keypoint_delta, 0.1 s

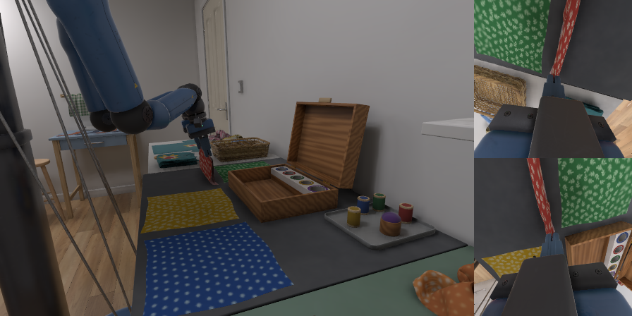R -120 216 979, 20 98 6, 93 -21 30, 2. L -172 216 1141, 20 98 6, -93 21 -30, 2. Base. Camera 332, -1 24 97, 100 4 0

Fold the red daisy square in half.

R490512497499500499491502496 L489513496499499501491501498 B500500500
